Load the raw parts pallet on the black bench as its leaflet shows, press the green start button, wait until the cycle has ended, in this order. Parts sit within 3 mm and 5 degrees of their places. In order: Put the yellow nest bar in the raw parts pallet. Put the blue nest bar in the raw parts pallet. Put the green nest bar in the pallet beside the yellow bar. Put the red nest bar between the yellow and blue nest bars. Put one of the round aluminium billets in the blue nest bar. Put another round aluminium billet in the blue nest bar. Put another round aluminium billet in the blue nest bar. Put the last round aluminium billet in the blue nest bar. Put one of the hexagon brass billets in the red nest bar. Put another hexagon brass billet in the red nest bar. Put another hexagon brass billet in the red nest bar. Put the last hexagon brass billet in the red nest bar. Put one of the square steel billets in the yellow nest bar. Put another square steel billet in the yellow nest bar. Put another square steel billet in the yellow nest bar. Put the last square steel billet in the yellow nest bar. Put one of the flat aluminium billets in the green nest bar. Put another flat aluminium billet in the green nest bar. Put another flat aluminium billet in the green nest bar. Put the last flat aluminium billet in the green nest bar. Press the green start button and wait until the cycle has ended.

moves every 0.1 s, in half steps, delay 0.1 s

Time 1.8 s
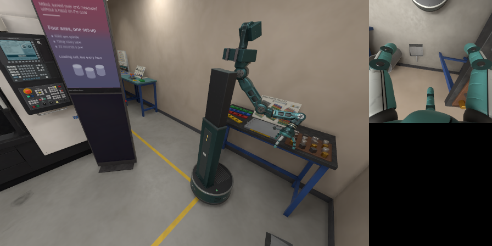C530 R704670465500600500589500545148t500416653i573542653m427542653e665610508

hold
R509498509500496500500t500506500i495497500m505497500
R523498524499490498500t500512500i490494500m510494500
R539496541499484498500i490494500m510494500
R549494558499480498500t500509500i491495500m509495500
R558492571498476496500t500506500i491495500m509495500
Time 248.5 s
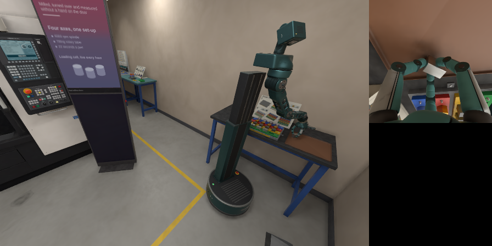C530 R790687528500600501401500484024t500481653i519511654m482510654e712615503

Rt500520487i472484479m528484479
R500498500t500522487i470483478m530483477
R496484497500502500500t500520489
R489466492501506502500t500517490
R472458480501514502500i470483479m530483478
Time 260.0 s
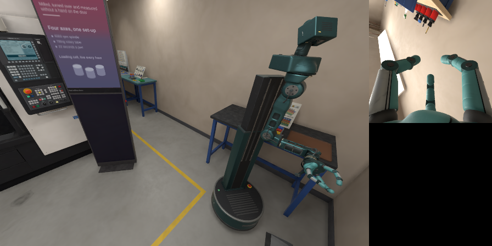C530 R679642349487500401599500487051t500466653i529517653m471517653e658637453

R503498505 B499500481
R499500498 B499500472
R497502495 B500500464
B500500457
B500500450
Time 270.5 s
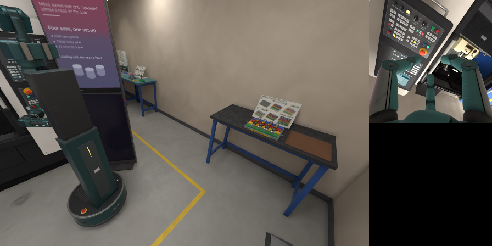C530 R163642522427500568432500427051t500466653i529517653m471517653e261637479

B535499489
B529499491
B524500494
B518500496
B512500496
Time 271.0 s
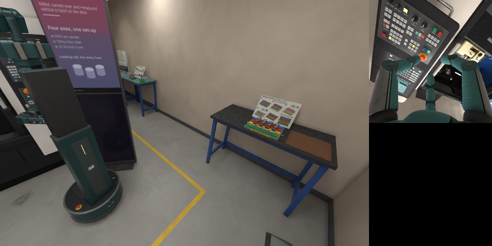C530 R150642534429500570430500429051t500466653i529517653m471517653e246637487

B506500497
hold
hold
hold
hold
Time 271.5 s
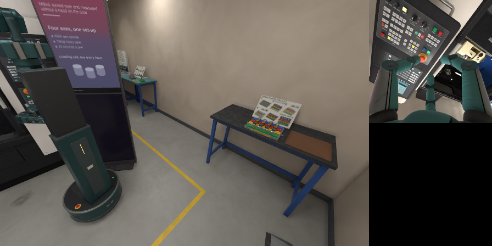C530 R149642535429500571429500429051t500466653i529517653m471517653e243637489

hold
hold
hold
hold
Rt500501500i499500500
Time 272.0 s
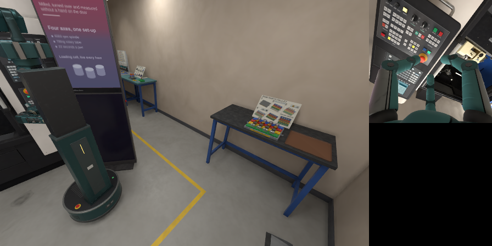C530 R149642535429500571429500429051t500466653i529517653m471517653e243637489

Rt500512501i497499502m502499502
Rt500529501i496498506m504498506
Rt500548494i490494507m508495508
Rt500555483i489494506m513492506
Rt500541482i489494503m511494503
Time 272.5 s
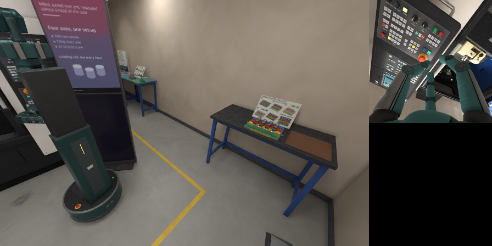C530 R149642535429500571429500429024t500502653i525514660m474515660e243637489

hold
Rt500505496i496498500m503498500
Rt500497502i496498496m503498496
Rt500485510i493496484m505497484
Rt500475514i496498466m505497465
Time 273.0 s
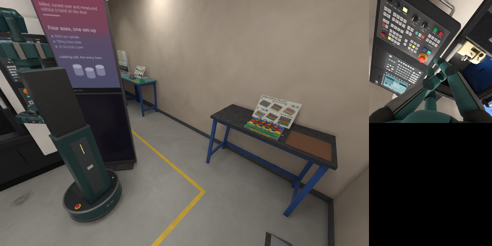C530 R149642535429500571429500429026t500531639i514508659m486508660e243637489

Rt500475511i505503458m497502457
Rt500481507i509505467m492505468
hold
Rt500488506i503502495m497502495
Rt500496501i501501498m499501497
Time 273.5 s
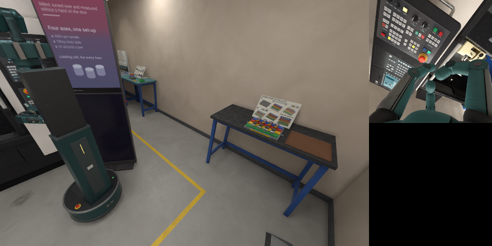C530 R149642535429500571429500429010t500503652i516509614m484509615e243637489

R499502503
R496512513498502501500
R489524528496504502500i500500499
R479534542495504503500
R470542556493506504500
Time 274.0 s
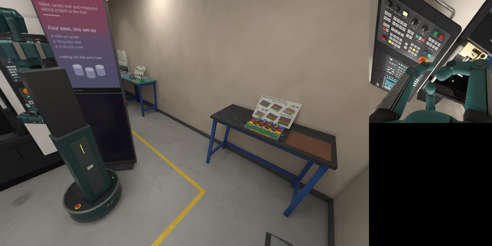C530 R148645539431500572428498431010t500500652i517510613m483510613e241638488

R459544565491508505500
R450542570489508505500
R439534571489508505500
R434526569489510505500
R436516559491508505500
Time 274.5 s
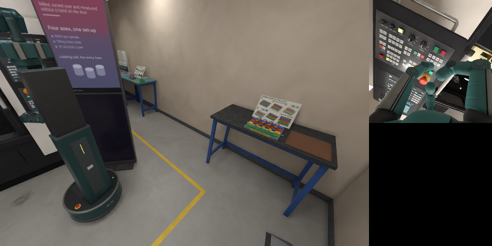C530 R135656557436502577424489436010t500500652i517510613m483510612e224637490

R443508547493506504500
R454502534494504501500
R466498522494504501500
R483498511
hold
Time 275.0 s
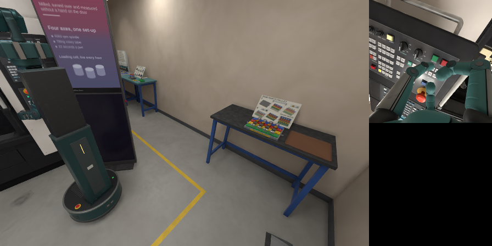C530 R123657567440505579421483441010t500500652i517510613m483510612e206631496

hold
R500500500
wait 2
R496500502
R492500506
R490500507
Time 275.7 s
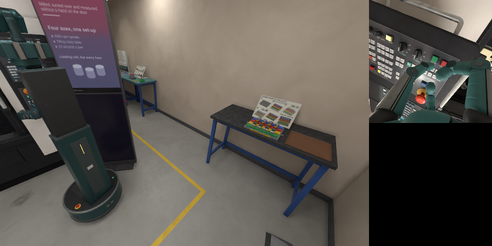C530 R122657568440505579421483441010t500500652i517510613m483510612e204631496

R490500507
R492500506
R490500507
R490500507
R490500507
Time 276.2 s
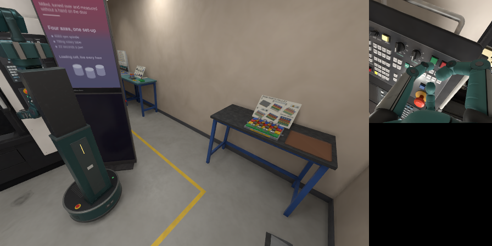C530 R119657570440505579421483441010t500500652i517510613m483510612e201629498

R492500506
R490500507
R490500507
R490500507
R490500507
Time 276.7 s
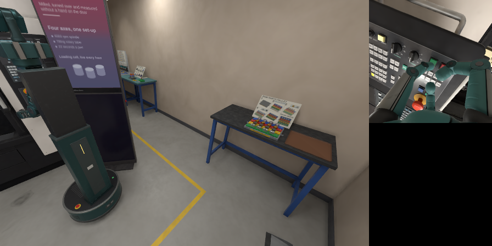C530 R117657572440505579421483441010t500500652i517510613m483510612e197627499

R490500507
R492500506
R492500506
R491500505
R491500505
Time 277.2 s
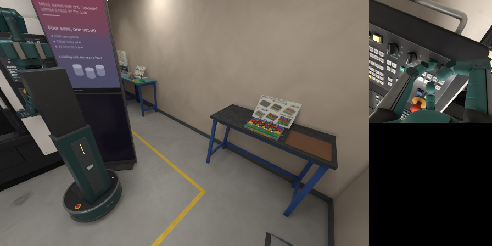C530 R115657573440505580421483441010t500501652i517510613m483510612e194625500

R489500505
R488500508
R487500509t500499501
R497500499
hold
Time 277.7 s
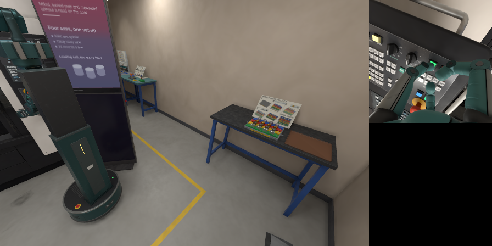C530 R114657574440505580421483441010t500501651i517510613m483510612e192624501

hold
Rt500499501
hold
hold
R511500490t500498501
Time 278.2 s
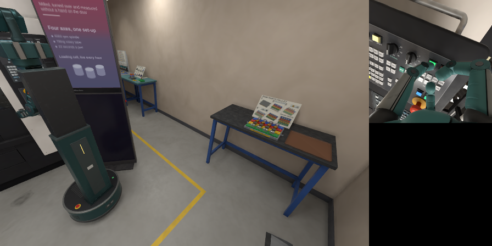C530 R115657574440505580421483441010t500501652i517510613m483510612e193625501

R528500479
R553500462
R572500448t500501500
R586498439t500501499
R587498441
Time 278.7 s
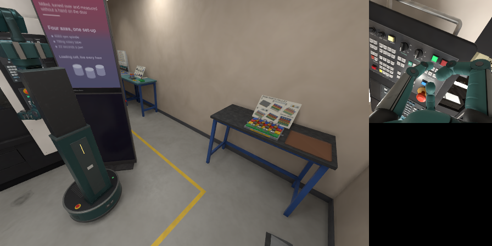C530 R126658565439506579421483441010t500499653i517510613m483510612e207632495

R579500444
R570500451
R554502461
R538500474
R520500486
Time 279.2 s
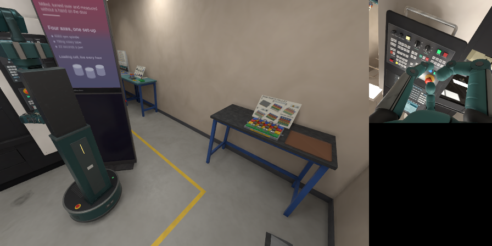C530 R146657551440506579421483441010t500500652i517510613m483510612e231637489

hold
hold
hold
hold
hold
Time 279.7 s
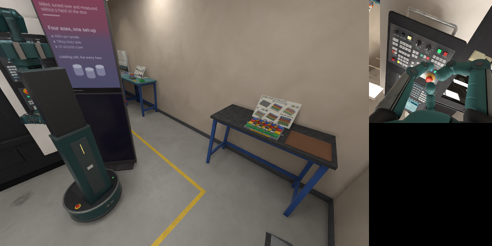C530 R146657550440505579421483441010t500500652i517510613m483510612e231638489

Rt500498501i500500502m499500502
Rt500481506i506503517m494504517
Rt500452509i525514536m475514536
Rt500432503i546527537m454527537
Rt500439496i549528523m451528523
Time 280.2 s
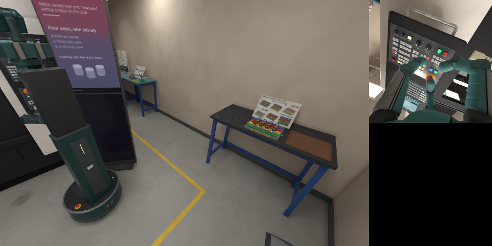C530 R146657550440505579421483441049t500469661i529517639m471517639e231638489

Rt500460492i534520506m466520506
Rt500480494m484509499
Ri505503499
Rt500497498
hold
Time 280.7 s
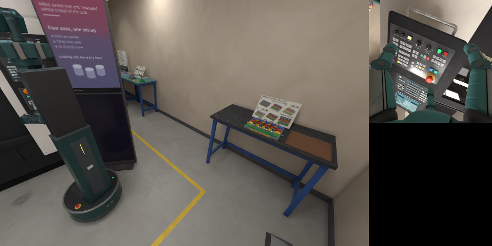C530 R146657550440505579421483441148t500416653i573542653m427542653e231638489

hold
hold
hold
hold
hold
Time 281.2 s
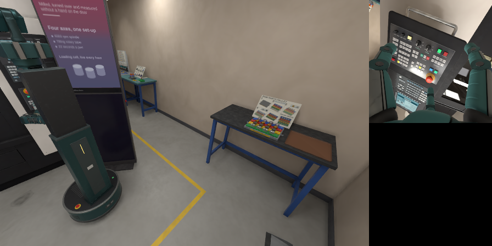C530 R146657550440505579421483441148t500416652i573542653m427542653e231638489

hold
hold
hold
hold
hold
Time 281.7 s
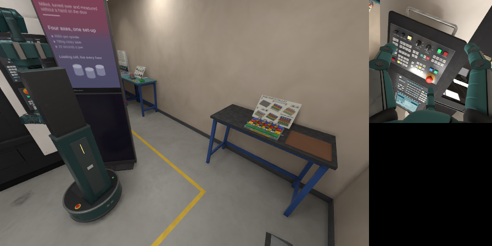C530 R146657550440505579421483441148t500416652i573542653m427542653e231638489

hold
hold
hold
hold
hold
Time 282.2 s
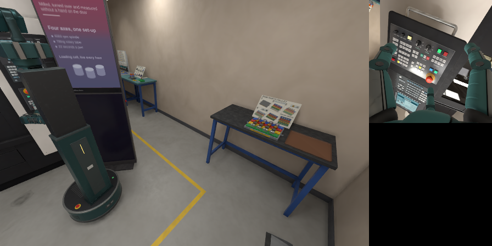C530 R146657550440505579421483441148t500416652i573542653m427542653e231638489

hold
hold
hold
hold
hold
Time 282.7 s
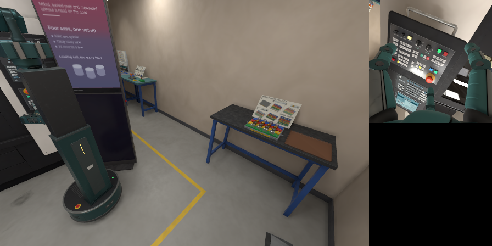C530 R146657550440505579421483441148t500416652i573542653m427542653e231638489

hold
hold
hold
hold
hold
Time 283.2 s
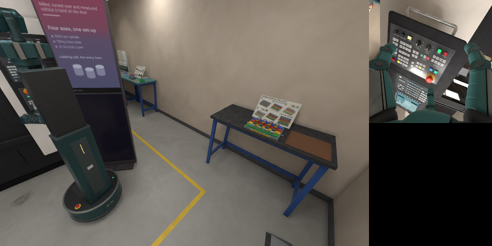C530 R146657550440505579421483441148t500416652i573542653m427542653e231638489

hold
hold
hold
hold
hold
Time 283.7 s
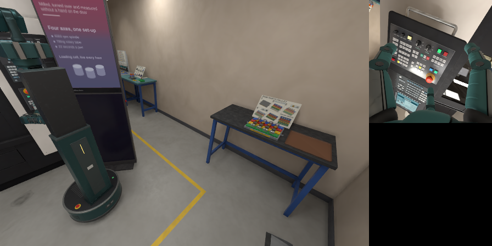C530 R146657550440505579421483441148t500416652i573542653m427542653e231638489

hold
hold
hold
hold
hold
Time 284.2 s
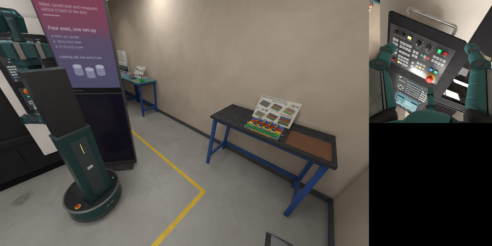C530 R146657550440505579421483441148t500416652i573542653m427542653e231638489

hold
hold
hold
hold
hold
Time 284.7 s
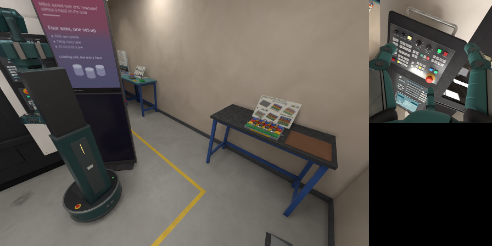C530 R146657550440505579421483441148t500416652i573542653m427542653e231638489

hold
hold
hold
hold
hold
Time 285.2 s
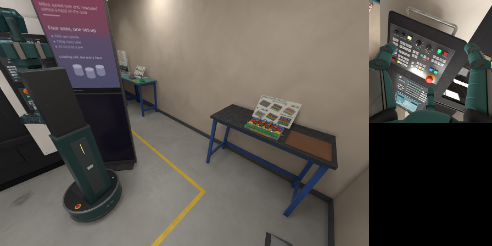C530 R146657550440505579421483441148t500416652i573542653m427542653e231638489

hold
hold
hold
hold
hold
